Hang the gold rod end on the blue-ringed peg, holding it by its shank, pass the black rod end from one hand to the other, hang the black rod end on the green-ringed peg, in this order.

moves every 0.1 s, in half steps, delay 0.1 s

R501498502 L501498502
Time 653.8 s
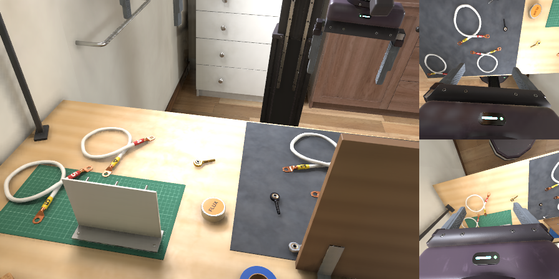C540 R472567432500600500595500469110e460464501 L565574386500600500405500530110e633486410

hold
R498498501497500499500 L504500502
R493498500496502498500 L504500502
R487498499495504496500
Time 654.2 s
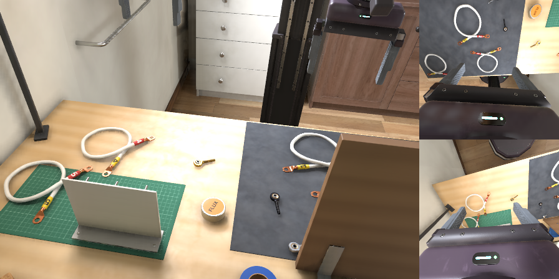C540 R471567432501600499595498469110e459465502 L565574386500600500405500530110e633486410

R479498497491504494500
R472500494487504494500e486512523
R467502493486504493500e485514529
R462502493483506489500e480524532
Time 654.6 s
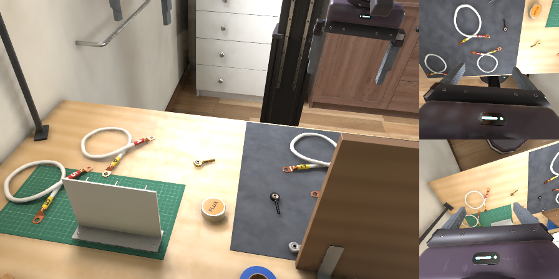C540 R465567431505599491594492467110e457467506 L565574386500600500405500531110e633486410

R460506493481508489500e476532540
R458510494479508490500e475536542
R456514495476506489500e476544544
R456520495475506488500e475554545
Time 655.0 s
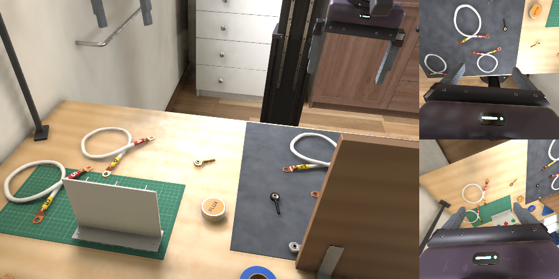C540 R454570428514595473590476464110e450476519 L565574386500600500405500530110e633486410

R457528497475506488500e476560544
R461536499475504488500
R468546502476502489500
R477556505477500491500e484586534
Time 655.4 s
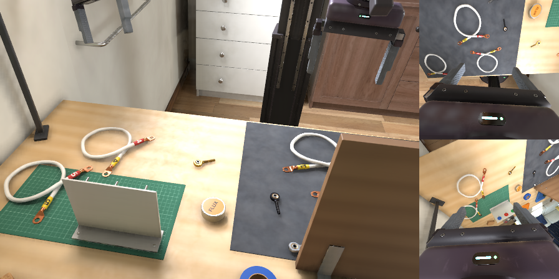C540 R445578428523587456586461467110e446491529 L565574386500600500405500531110e633486410

R493568507480494491500e486598526
R514578503484486494500e487600513
R535582499487480494500
R557584492490472495500e495600482
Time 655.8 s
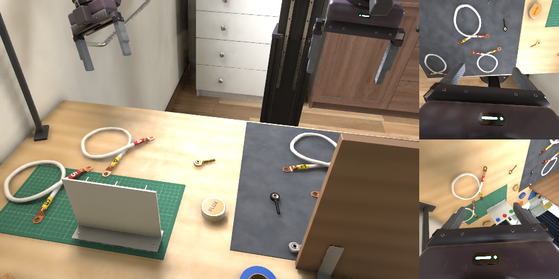C540 R445593428531580448586453479110e444506533 L565574386500600500405500531110e633486410

R574580485491466497500e501600468
R600578471486456497500e502600448
R612572467487452499500e506584436
R613556465485450503500e509570425
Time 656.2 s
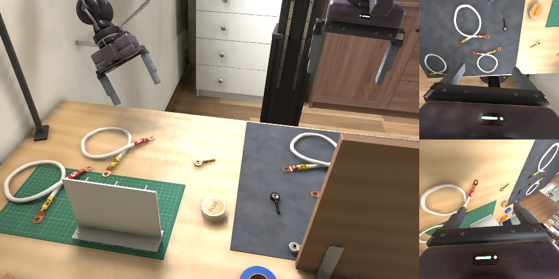C540 R466613422550573454585450513110e444531523 L565574386500600500405500530110e633486410

R619546463484446505500e513554417
R619538466484442508500e515542406
R614528469482440512500e518530403
R604522473481440515500e521516400
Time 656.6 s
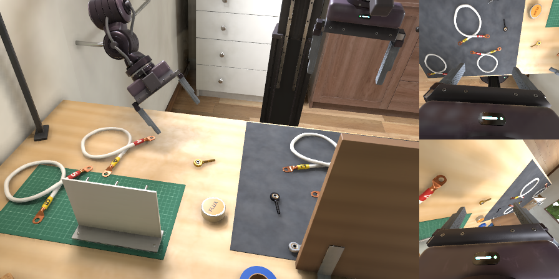C540 R489621415562571468575457550110e446539509 L565574386500600500405500530110e633486410

R592516476482440516500e526504400
R578512480481440519500e528494400
R561510484483440521500e532484405
R542506484483442521500e533474412
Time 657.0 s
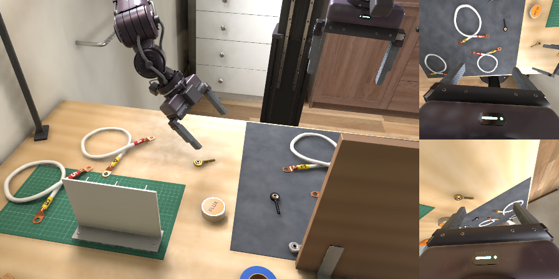C540 R508625409563576487547475585110e451540488 L565574386500600500405500530110e633486410

R528502484484446523500e535468418
R516498485485450524500e536464427
R504494483485452524500e536462434
R494492483488458525500e536464441
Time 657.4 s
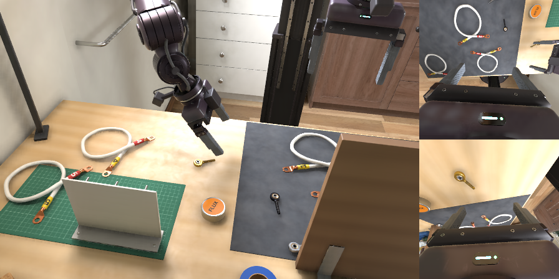C540 R513626405549587503506493600110e460531468 L565574386500600500405500530110e633486410

R486490483491462523500e536464448
R482488483491466520500e533464455
R482486483493472519500e530470466
R483486485494478516500e526476471
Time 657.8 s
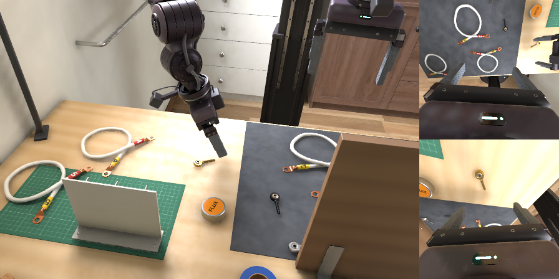C540 R509624401535593507483499599110e464525461 L565574386500600500405500530110e633486410

R483488489494482513500e521480474
R486490493495486510500e517480479
R492494495497492507500e515490483
R497496499499496503500e511502491
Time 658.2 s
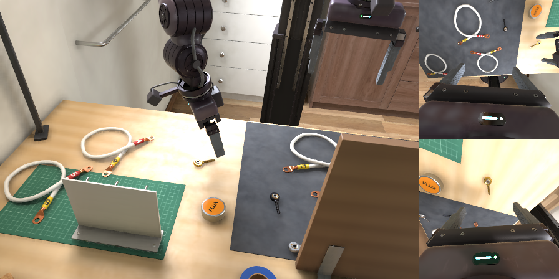C540 R506622398525596508470500595110e468518456 L565574386500600500405500531110e633486410

Re508502495
hold
hold
hold
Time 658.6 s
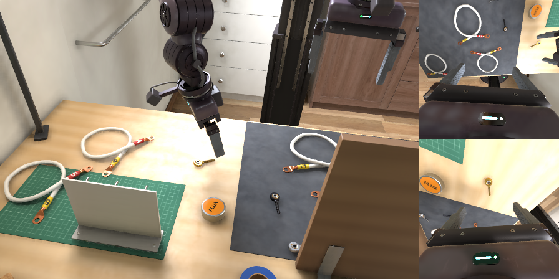C540 R506622398525597508469500595110e469518456 L565574386500600500405500530110e633486410

hold
hold
R501496504
R502496506
R502498503
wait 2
R501506502500500500489
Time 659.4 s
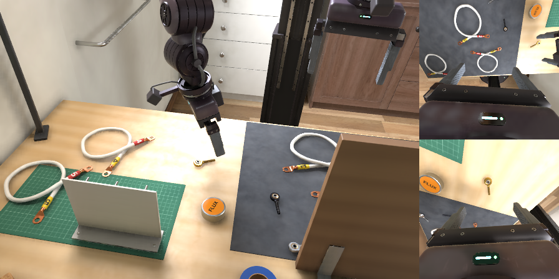C540 R506621398525597508469500595110e468518456 L565574386500600500405500530110e633486410

R502514503500500500472
R501520504
R499522503498500501460
R499526503498502501468
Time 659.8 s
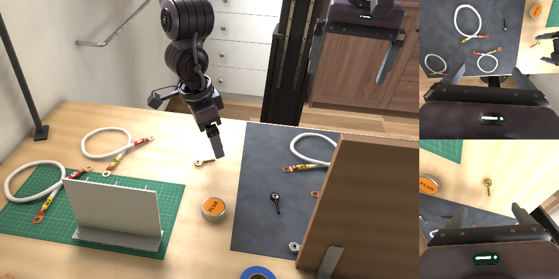C540 R506625398525597508469500595089e469521456 L565574386500600500405500530110e633486410

R499528503500502500463
R501526502
R502526503500500500477
R502526503
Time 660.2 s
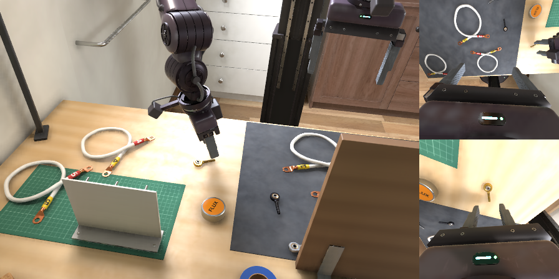C540 R506631398525597508470500595037e471525455 L565574386500600500405500530110e633486410

R499526503500500500494
R499524503
R501522502
R501518502
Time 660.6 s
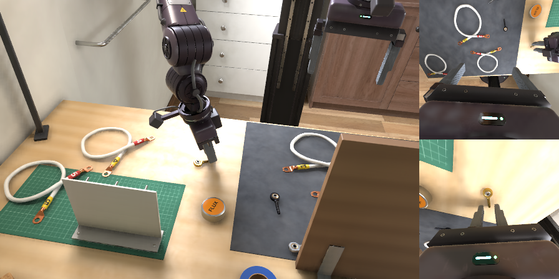C540 R506637398525596508470500595024e474528454 L565574386500600500405500530110e633486410

R501512502
hold
R501500504
R501498504498500501476
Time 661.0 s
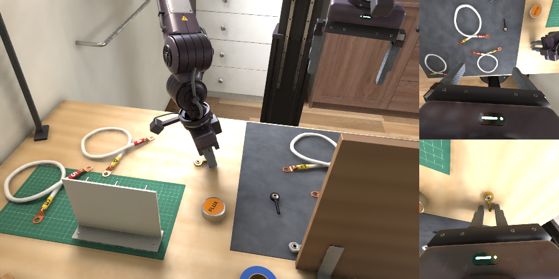C540 R506640398525596508470500595024e475530454 L565574386500600500405500530110e633486410

hold
hold
hold
hold
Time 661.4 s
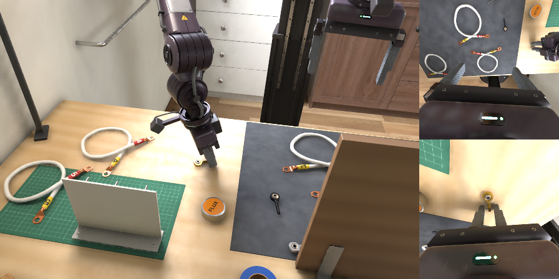C540 R506640398525597508470500595007e474529454 L565574386500600500405500530110e633486410

hold
R501496502
R501484502
R502470503
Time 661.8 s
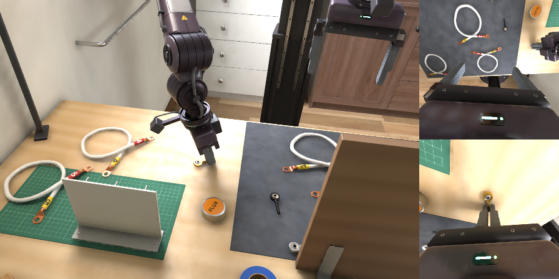C540 R506639398525597508470500595005e474529454 L565574386500600500405500530110e633486410

R499460503
R499454503
R501458504
R501466504
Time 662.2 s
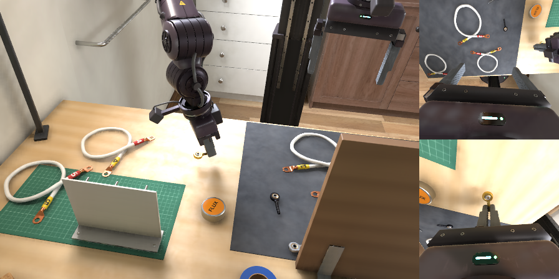C540 R506632398525597507470500595005e471525455 L565574386500600500405500531110e633486410

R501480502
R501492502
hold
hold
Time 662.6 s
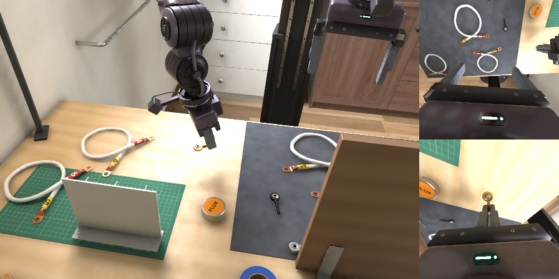C540 R506627398525597508470500595005e469522456 L565574385500600500405500530110e633486410

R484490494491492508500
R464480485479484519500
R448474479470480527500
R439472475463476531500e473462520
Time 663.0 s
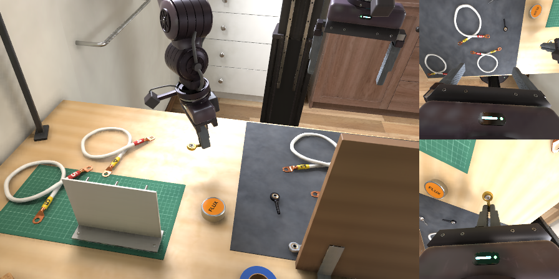C540 R499624395512599496460509591005e466518458 L565574385500600500405500530110e633486410

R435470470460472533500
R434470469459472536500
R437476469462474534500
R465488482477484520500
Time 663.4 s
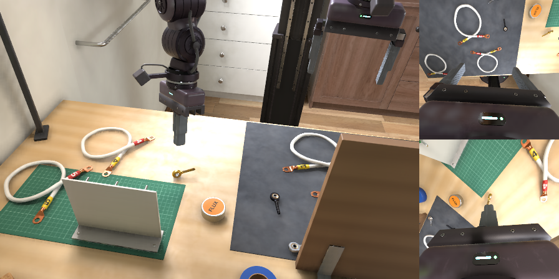C540 R484618388491594466438521575000e459511465 L565574386500600500405500530110e633486410

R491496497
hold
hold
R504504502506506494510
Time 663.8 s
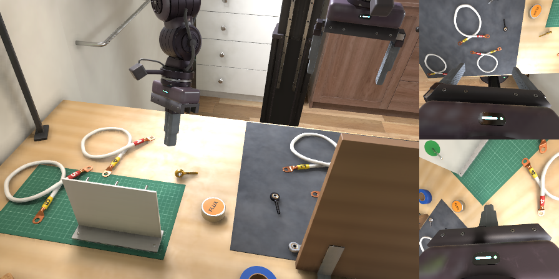C540 R483618387489592463436522573000e458511466 L565574385500600500405500530110e633486410

R507510503516514487511
R511516502521520481500
R513518501525522479518
R512520504526524478500
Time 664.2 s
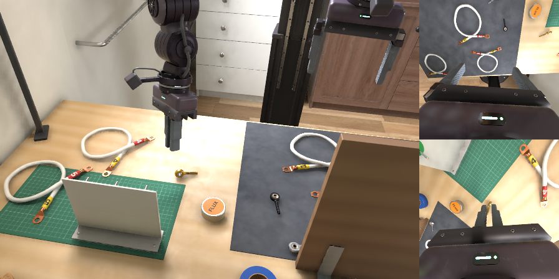C540 R485622387497598478449517584019e462514461 L565574386500600500405500530110e633486410

R513520501528526477507
R514518503528526477500
R516516502525524476505
R513514501521520481500
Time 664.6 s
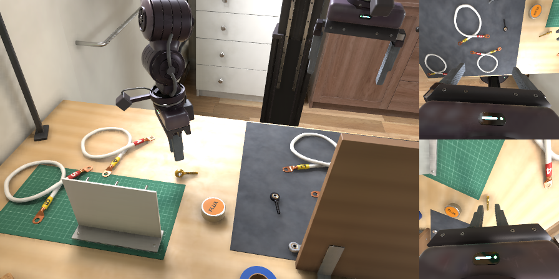C540 R487626387513599498469506595031e471521454 L565574386500600500405500530110e633486410

R508510502517516486500
R507504503509508492500
hold
hold
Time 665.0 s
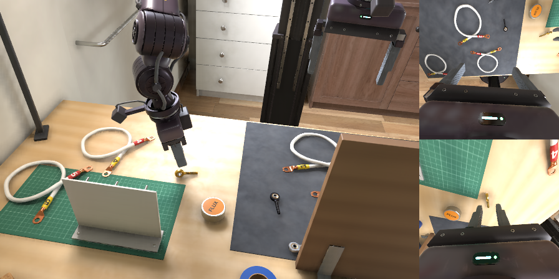C540 R489628387520598505476500597031e477524451 L565574385500600500405500530110e633486410

hold
hold
hold
R501510504
R501524504500502500500
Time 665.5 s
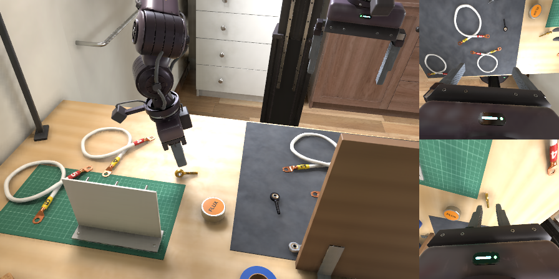C540 R489628387520598505476500597031e477524451 L565574386500600500405500530110e633486410

R502532506
R503534508
R502524511
R499512513
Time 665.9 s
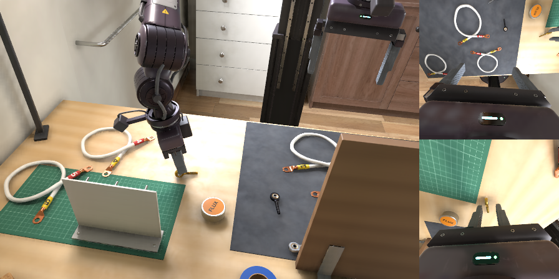C540 R489635387520598505477500597031e480529450 L565574386500600500405500530110e633486410

R497502514
R499498517
R498498516
R500498512500502500500
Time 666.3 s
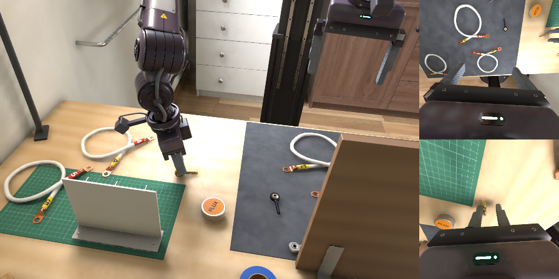C540 R488637389520598505477500597031e477529452 L565574386500600500405500531110e633486410

R509494506500506500500
R517492501500512500500
R523490499500516500500
R528488499500518500500
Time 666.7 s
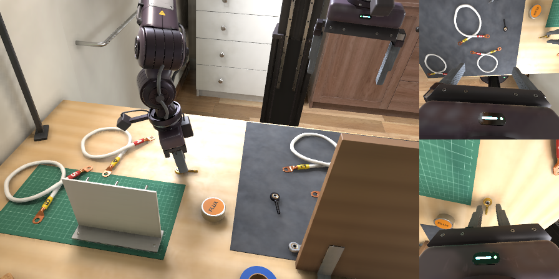C540 R490636390521598504483500599031e475529453 L565574386500600500405500530110e633486410

R527488497500516500500
R521492499500512500500
R512494500500508500500
hold
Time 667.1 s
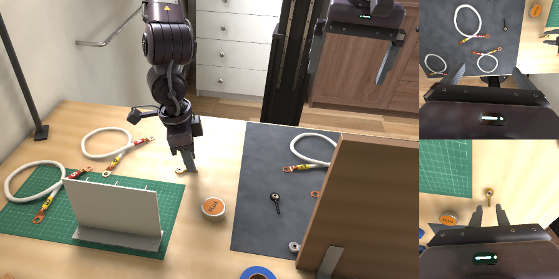C540 R495634389521598501494500600031e474529454 L565574386500600500405500530110e633486410

R502498503
hold
R502500503500500500496
R502508503500502500500
R503516505500506500494
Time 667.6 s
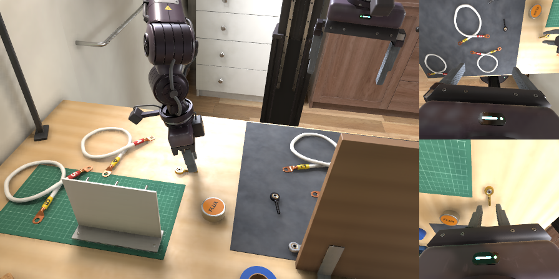C540 R495634388521598501495500600031e474529454 L565574386500600500405500530110e633486410

R502520506498506501500
R501520504498504501500
R501516502
R502512503
